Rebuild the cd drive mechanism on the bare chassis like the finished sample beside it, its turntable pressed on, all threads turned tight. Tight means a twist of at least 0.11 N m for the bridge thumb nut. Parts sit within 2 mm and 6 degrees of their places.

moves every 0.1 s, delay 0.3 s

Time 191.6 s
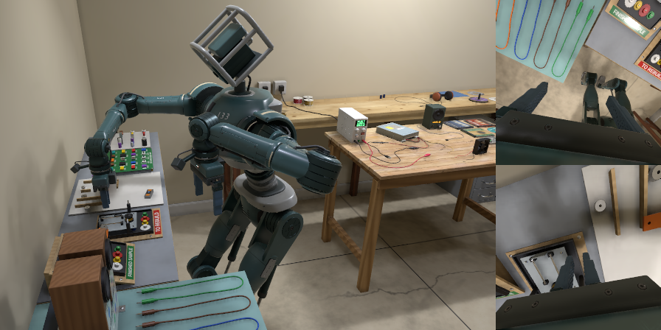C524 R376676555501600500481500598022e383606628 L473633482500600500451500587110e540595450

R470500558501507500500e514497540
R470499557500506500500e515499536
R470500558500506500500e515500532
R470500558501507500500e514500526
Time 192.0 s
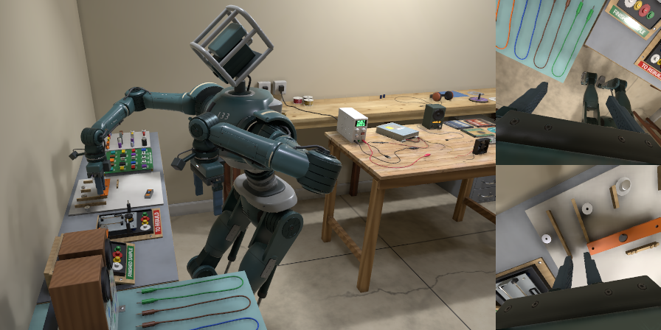C524 R363676581501600500492500600022e388606649 L473633482500600500451500587110e540595450

R471500556501507500500e513500521
R475501549500506501500
R480503539500504501500
R487507524501503500500
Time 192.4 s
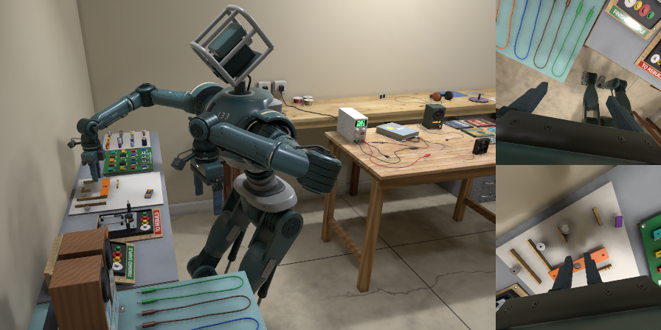C524 R350676606501600500502500600022e394606664 L473633482500600500451500587110e540595450

R493509512
R498508504
hold
hold
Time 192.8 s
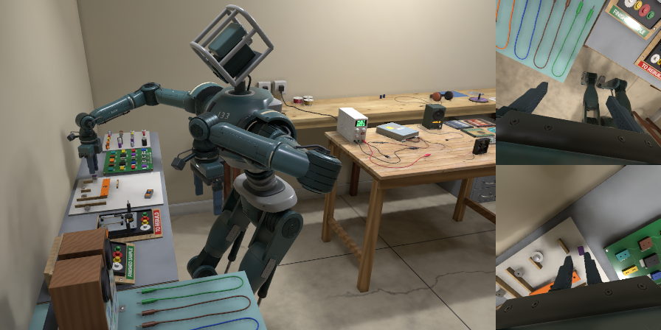C524 R341678623501600499509500600022e398606669 L473633482500600500451500587110e540595450

hold
hold
hold
hold
R500504500
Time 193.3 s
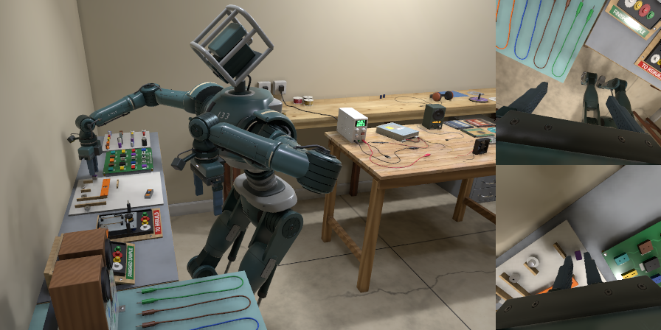C524 R340680624501600500509500600022e398607668 L473633482500600500451500587110e540595450

R500508501499501500500
R500509501
R500507500
R500505499
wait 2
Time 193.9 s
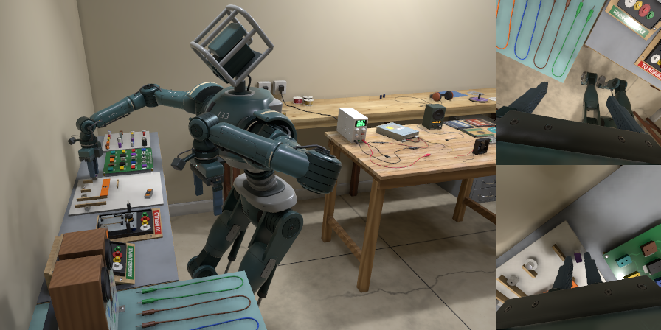C524 R340682624501600499510501600022e398608668 L473633482500600500451500587110e540595450

R500500501500500501487
hold
R500500500
hold
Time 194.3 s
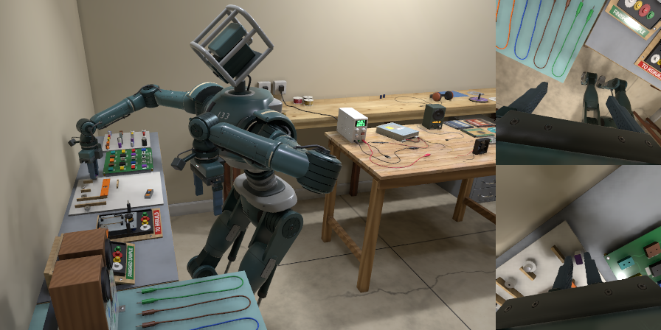C524 R340684624501600499510501600022e397608668 L473633482500600500451500587110e540595450

hold
hold
R501491498
R505483492500499499500
R514482477500497500500
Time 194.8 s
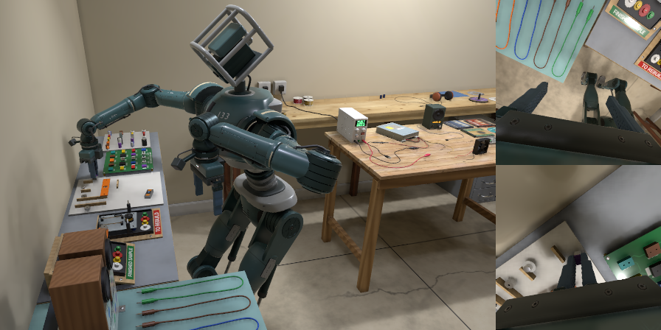C524 R340684624500600499510501600011e398608668 L473633482500600500451500587110e540595450

R524486462500495500500
R529490452500494500500e491495489
R531494448500494500500e489496482
R533498447500493500500e487497477
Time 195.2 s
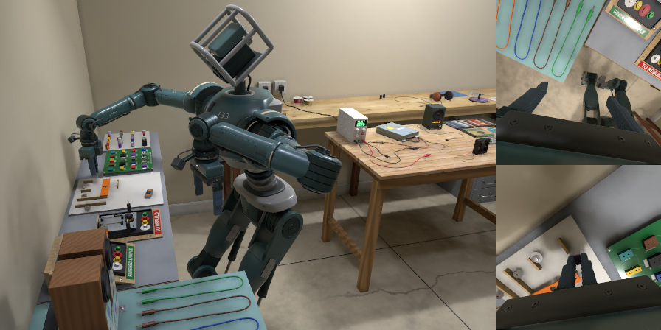C524 R343678620500600499508501600011e398607669 L473633482500600500451500587110e540595450

R534499447500493500500e486498474
R533499446500493500500e485497469
R533498446500493499500
R533498446500494499500
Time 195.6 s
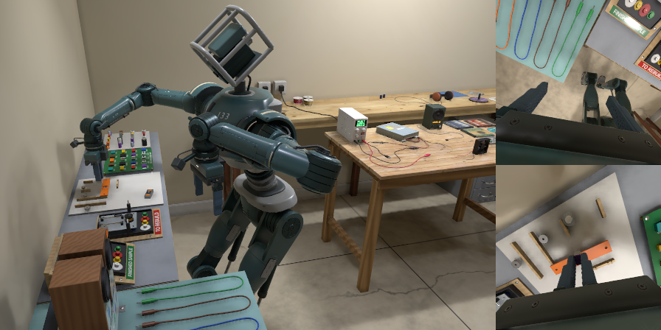C524 R356675598500600500498500600011e393605661 L473633482500600500451500587110e540595450

R533499447500494500500
R532499447499493500500
R532499449499493500500
R528499456500494500500
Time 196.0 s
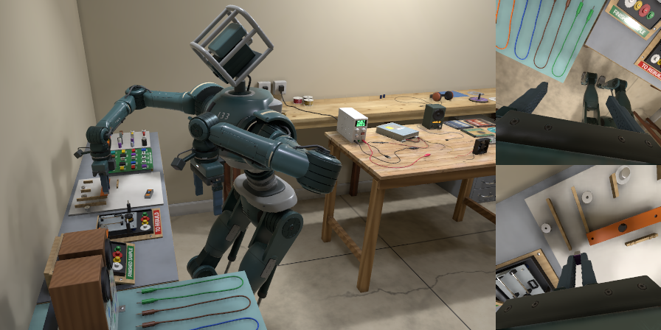C524 R371674574501600500488500599011e387605646 L473633482500600500451500587110e540595450

R522501464500495500500e499500464
R514505477e500500476
R507508489
R502507497
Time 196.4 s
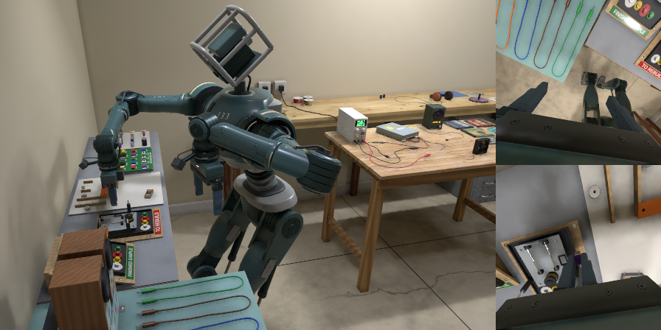C524 R385674553500600501478499598011e383605626 L473633482500600500451500587110e540595450

R500504499
hold
hold
hold
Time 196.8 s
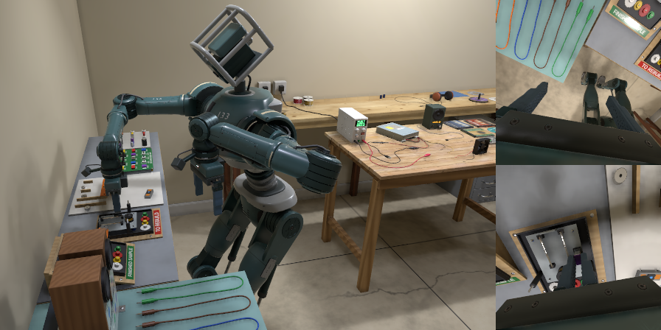C524 R389677546500600500476500597011e383606619 L473633482500600500451500587110e540595450

hold
R500500500500499500500
hold
hold
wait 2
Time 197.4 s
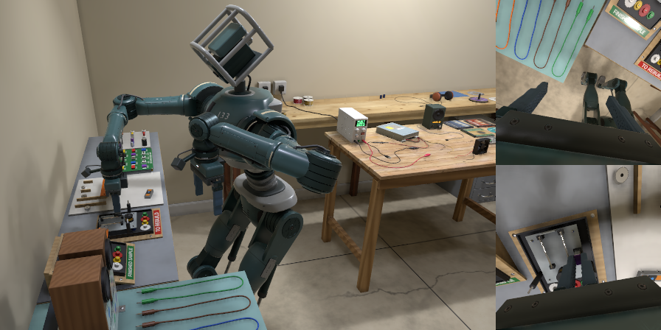C524 R388677546500600500476500597011e383606619 L473633482500600500451500587110e540595450

R500501500
R500503500
R500504501
R499505500
R499504500
R500502500
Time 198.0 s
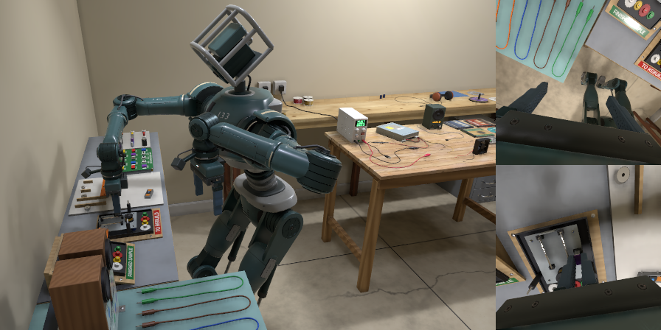C524 R389678546500600500475500597011e383607619 L473633482500600500451500587110e540595450

R500501500
hold
hold
R500500500500500500507
hold
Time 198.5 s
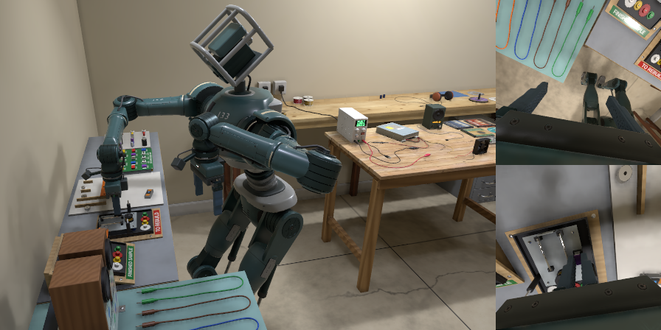C524 R388679546500600500475500597011e383608619 L473633482500600500451500587110e540595450

hold
hold
R500495501500501500500
R501486503500503500500
R503479510500511500500
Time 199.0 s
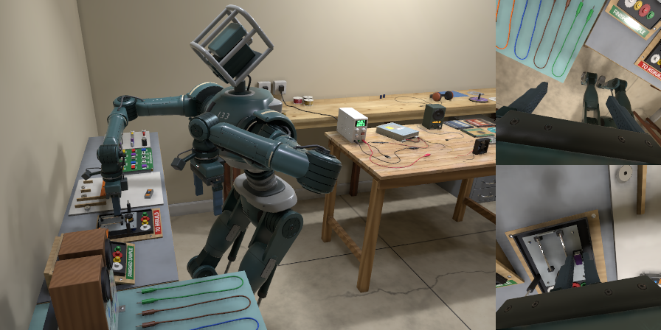C524 R388679546500600500475500597018e383608619 L473633482500600500451500587110e540595450

R508478521500525500500
R511482529500534500516
R512490532500538500500
R512498533500539500500
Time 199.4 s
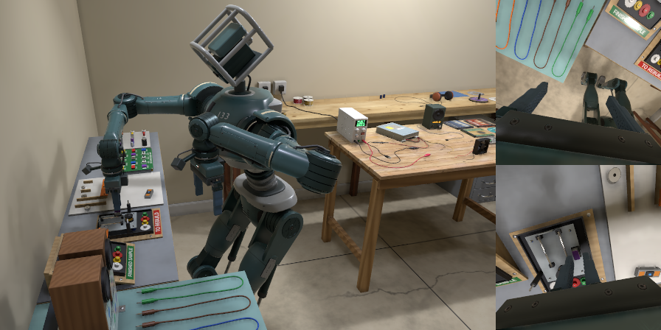C524 R389674548500600500483500599018e383605621 L473633482500600500451500587110e540595450

R512505533500539499500e505499531
R512509533500539499500
R512509533500539500500
R512509533500539500500
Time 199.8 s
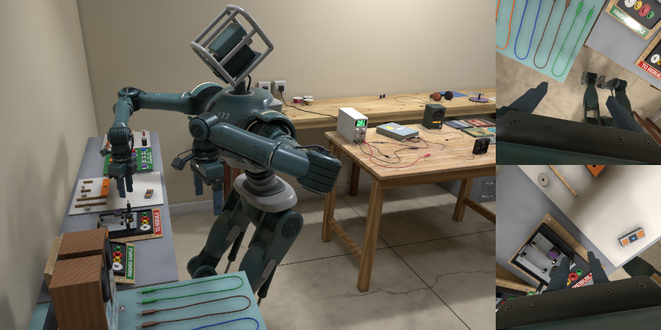C524 R394669561499600500537500593034e384603635 L473633482500600500451500587110e540595450

R512510533500539499500
R512511532500538499500
R511512531500537500500e512503529
R509512525501530500500e511502523
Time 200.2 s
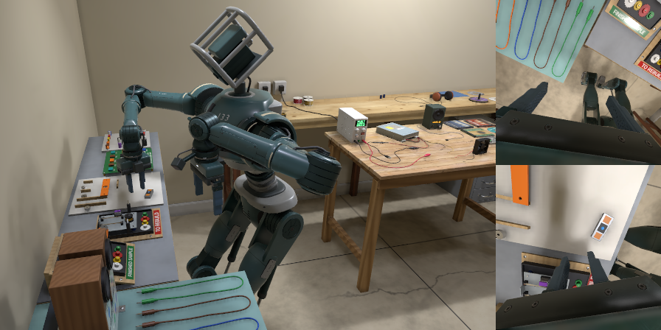C524 R399673576500600500582500557034e388604649 L473633482500600500451500587110e539595450

R506512515500518500500
R503511506500507500500
R500506502500502500500
hold
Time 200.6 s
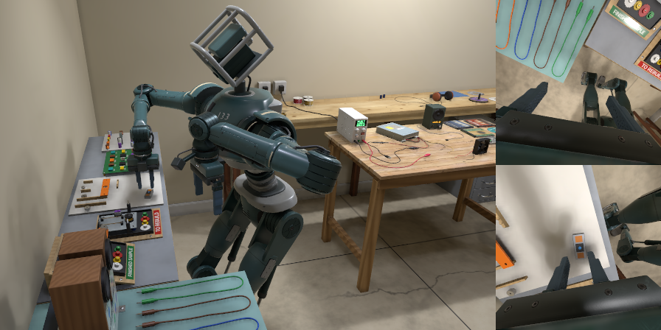C524 R404678589500600500600500508034e393606661 L473633482500600500451500587110e540595450

hold
hold
hold
hold
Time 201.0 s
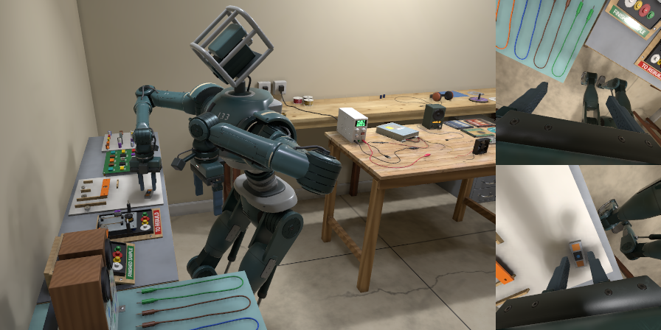C524 R405681591500600500600500501034e394608663 L473633482500600500451500587110e540595450

hold
R500505500501500500500
R500510500
R501512500
R501510500
R500506500
R500503500
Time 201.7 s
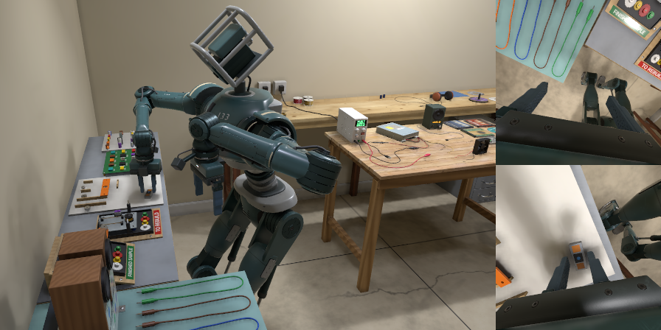C524 R404684591500600501600500501034e394609662 L473633482500600500451500587110e540595450

hold
hold
R500500500500500500485
hold
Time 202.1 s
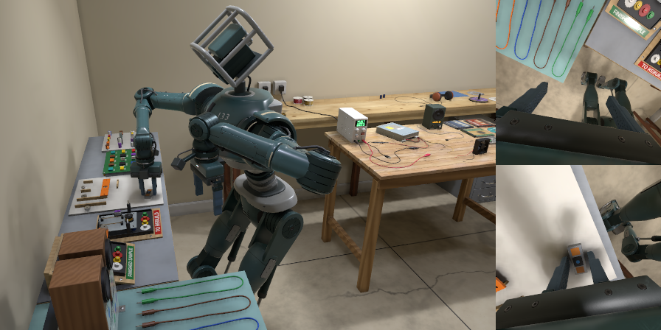C524 R405686590500600501600500501034e393610661 L473633482500600500451500587110e540595450

hold
hold
hold
hold
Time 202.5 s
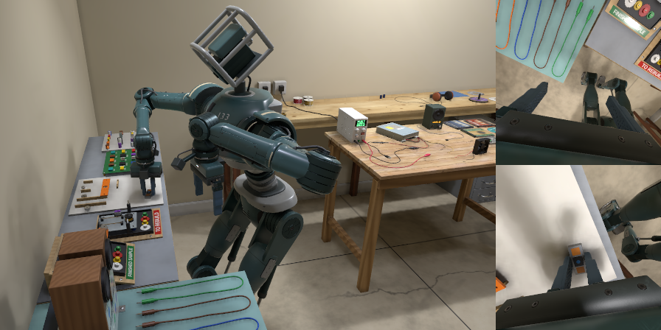C524 R405686590500600501600500501024e393610661 L473633482500600500451500587110e540595450

R499491497
R497482491500499500500
R492476476500497499500
R487474461500495499500
R484473451500494500500
R483473447500493501500
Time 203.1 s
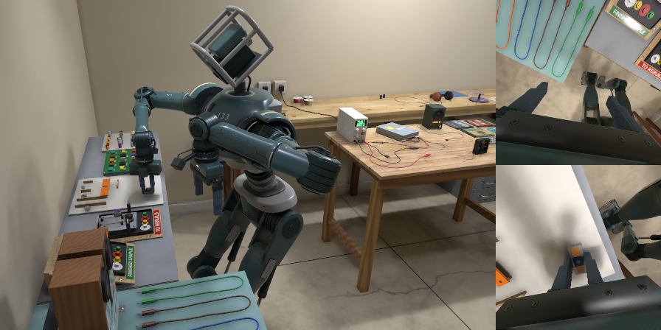C524 R404682589500600501600500501023e393609660 L473633482500600500451500587110e540595450

R482478445500493500500e488488448
R482486443500493500500e492492447
R481500443500493501500e496501446
R482513446500493501500e500509449
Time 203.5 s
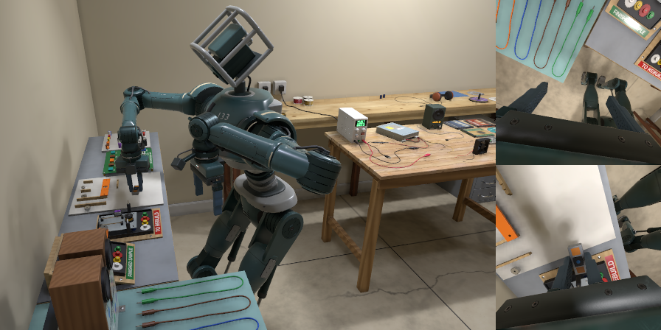C524 R398671569501600501599499510023e386604642 L473633482500600500451500587110e539595450

R485520455499495500500e502511456
R488522466499496500500
R492519481
R497516493500499501500
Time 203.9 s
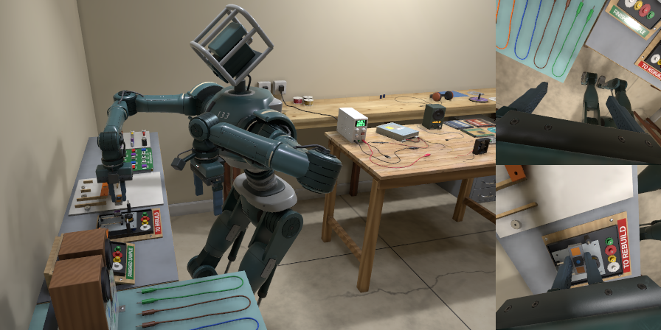C524 R390669545501600502598498521023e383604618 L473633482500600500451500587110e540594450

R499510499
hold
hold
hold
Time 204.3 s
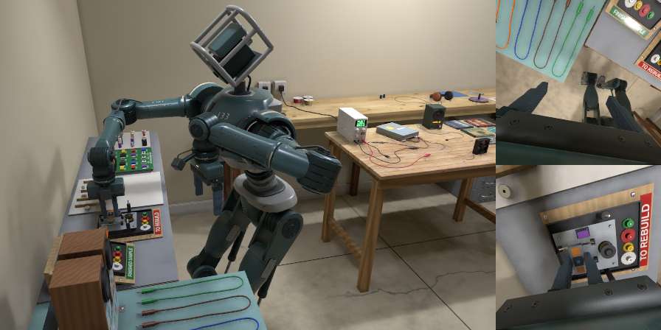C524 R386677535501600502597498524023e385608608 L473633482500600500451500587110e540595450

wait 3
R500501500
hold
R499502500500499500500
R499504500
R500505500
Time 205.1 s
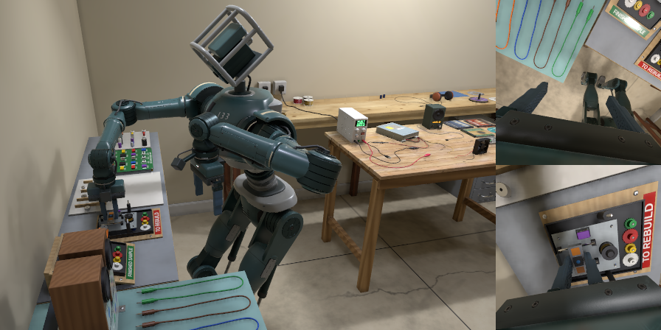C524 R386679535501600501597499524023e385609608 L473633482500600500451500587110e540595450

R501505500
R500503500
hold
R500500500
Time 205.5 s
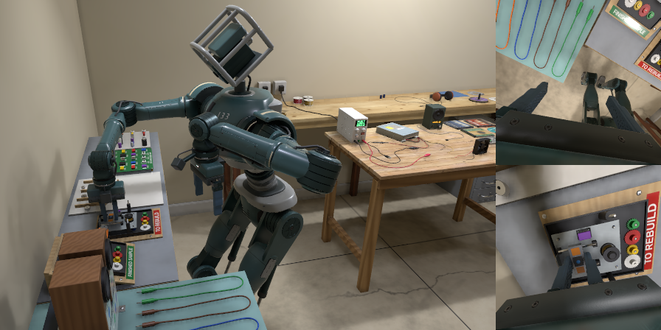C524 R386680535501600501597499525023e385610607 L473633482500600500451500587110e540595450

hold
hold
hold
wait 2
R500500501500500500510
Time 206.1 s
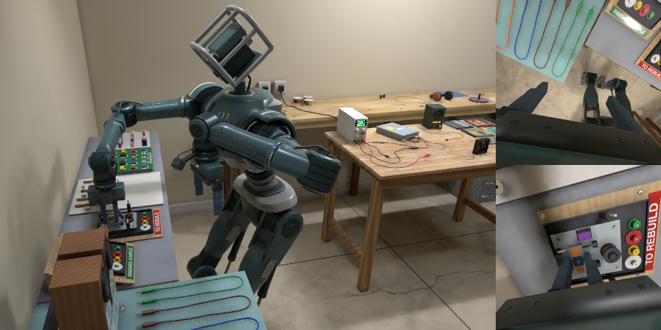C524 R386681535501600501597499525023e385610607 L473633482500600500451500587110e540595450

R500500501500500500507
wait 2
R500496500
R499488501
R496483508
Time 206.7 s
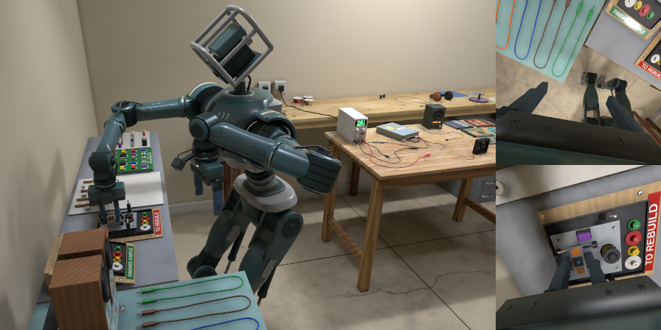C524 R386681535501600501597499525030e385610608 L473633482500600500451500587110e540595450

R491485521
R486491535500500500507
R481497547
R478502554500501500500
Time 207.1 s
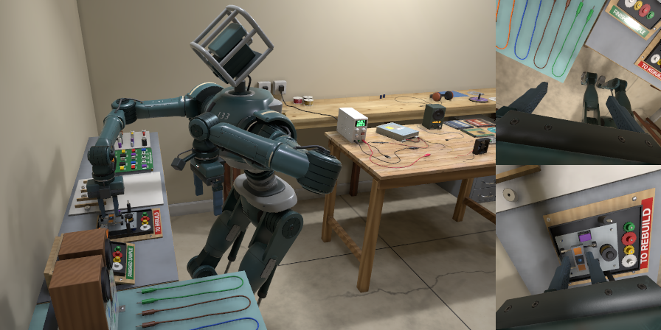C524 R385676538501600501597499525030e385608609 L473633482500600500451500587110e540595450

R476503556
R476504556
R477504556
R477504556
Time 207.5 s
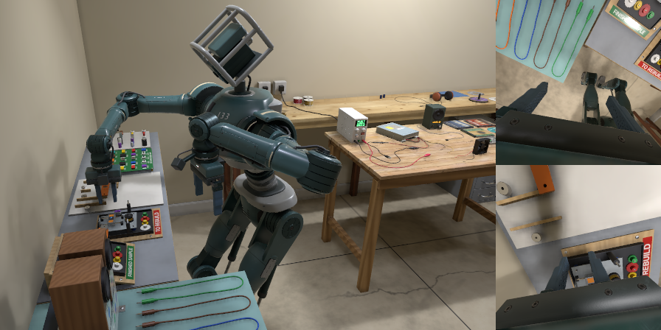C524 R376675558500600501597499524037e383606629 L473633482500600500451500587110e540595450

R477503555e515497542
R479504550
R483504542
R487507531
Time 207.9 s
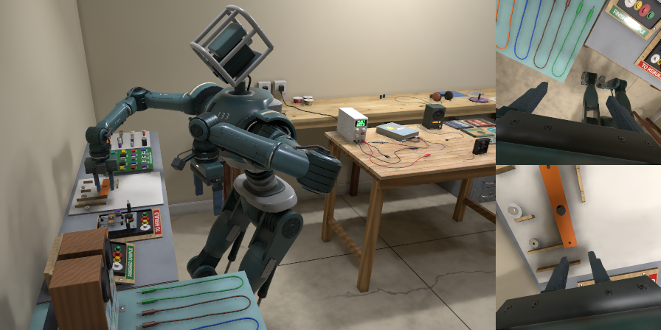C524 R366676583501600501597499524037e388607650 L473633482500600500451500587110e540595450

R492509517
R497509507
R499505502
R500502500500501500500
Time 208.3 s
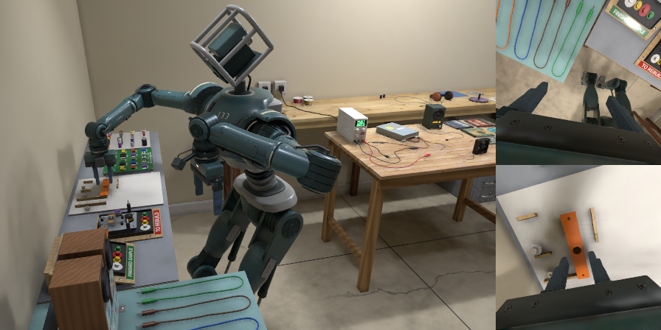C524 R359679599501600501597499524037e394607663 L473633482500600500451500587110e540595450

hold
hold
R500500500
hold
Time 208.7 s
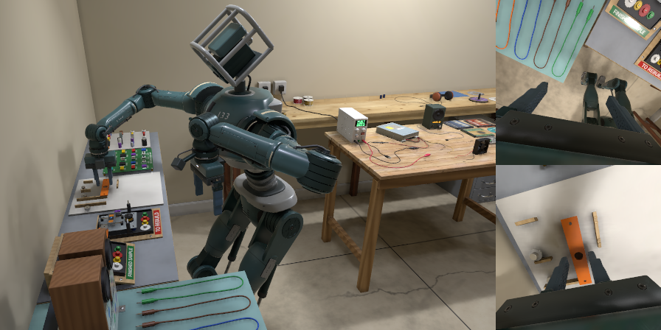C524 R359681600501600501597499524037e394607663 L473633482500600500451500587110e540595450

hold
R500503500
R501507501501499499500
R501508501
R500507500
hold
R500502500
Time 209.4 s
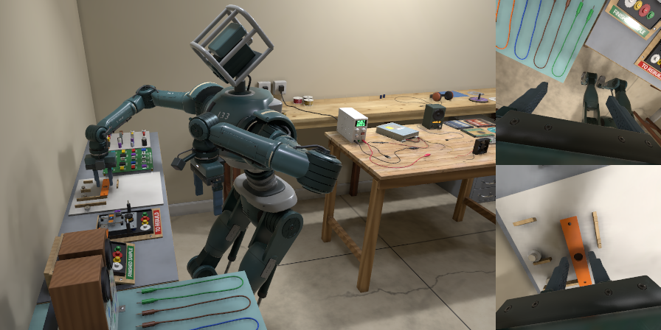C524 R359682600501600501597499524037e394608663 L473633482500600500451500587110e540595450

R500501500500500500484
hold
hold
hold
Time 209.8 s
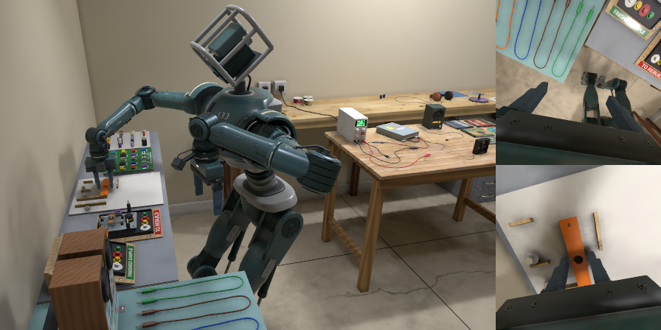C524 R359684601501600502597498524037e394609663 L473633482500600500451500587110e540595450

hold
R500500500500500500493
hold
R500500500500500500504
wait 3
R502492497
R505485492
R513483479
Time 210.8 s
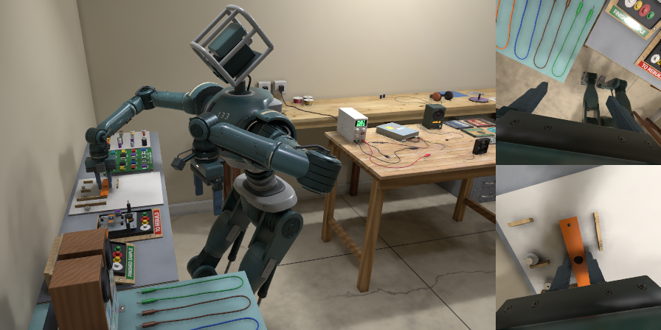C524 R359684601501600502597498524027e394609662 L473633482500600500451500587110e540595450

R522485466
R529486456499500500500e487494475
R532486451e486493469
R533486450e486495463
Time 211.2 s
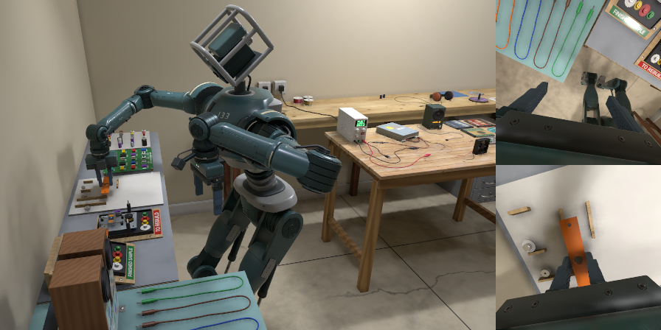C524 R363678594501600502597498524027e393607661 L473633482500600500451500587110e540595450

R533486450e487496459
R532487450e489494456 Le501500500
R533488450
R533491451
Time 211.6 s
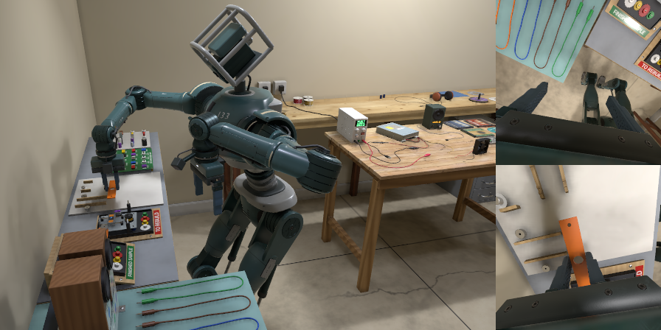C524 R377672573501600501597499524027e387605648 L473633482500600500451500587110e540594450

R531495452
R527499458
R522502466499500501500
R514507479
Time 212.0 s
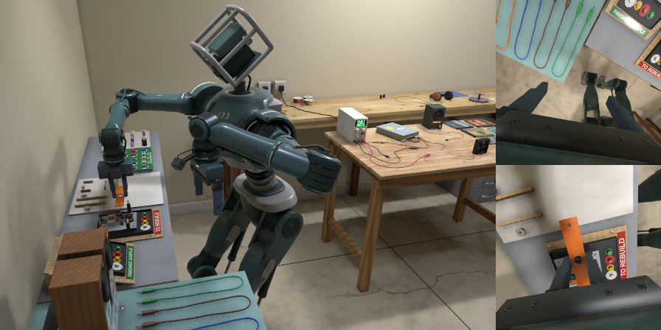C524 R391668551501600501597498524027e383603627 L473633482500600500451500587110e540594450

R507509490
R502507497
hold
hold
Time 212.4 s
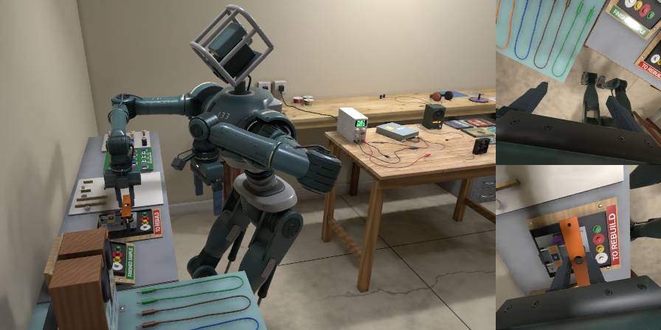C524 R400669539501600501597499524027e384604612 L473633482500600500451500587110e540594450

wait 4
R500501500
R500501500500499500500
R500503500
R500504500
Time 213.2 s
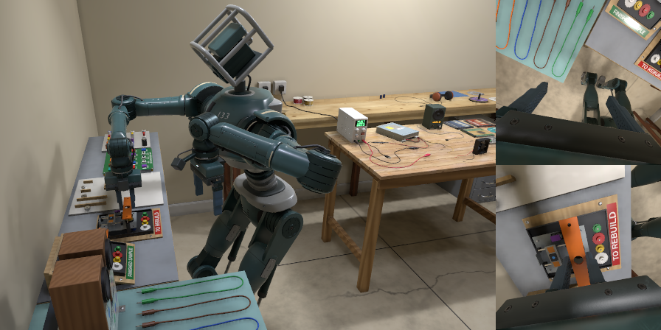C524 R400671538501600501597499524027e384605611 L473633482500600500451500587110e540594450

R500505500
R500505500
R500505500
R500505500
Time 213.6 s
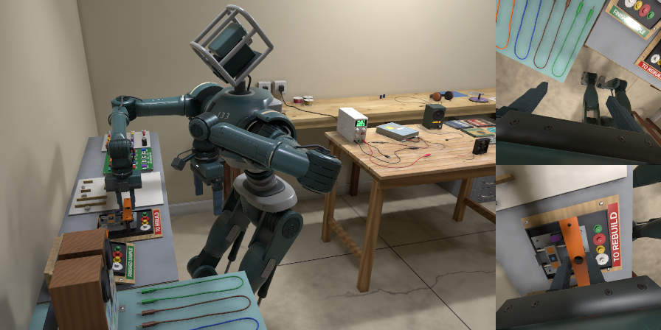C524 R400672538501600501597499525027e384606611 L473633482500600500451500587110e540594450

R500506500
R500506500
R500504501
hold
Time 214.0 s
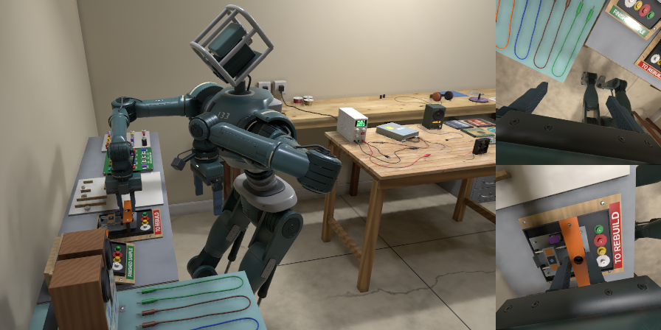C524 R400674538501600501597499525027e384607611 L473633482500600500451500587110e540594450

hold
R500501500
hold
R500501500500500500510
R500501500500500500507
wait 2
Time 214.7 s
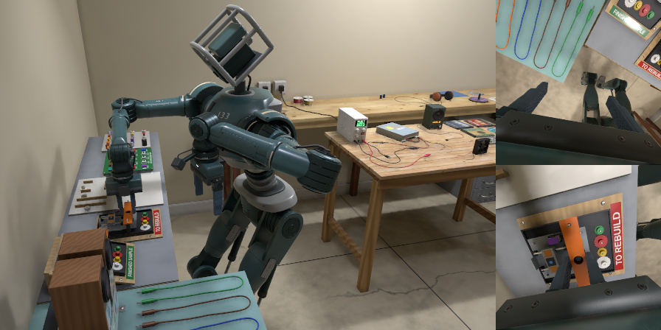C524 R400675539501600501597499525027e384608610 L473633482500600500451500587110e540594450

R500496500
R499488500
R492484504
R482487510500498500500
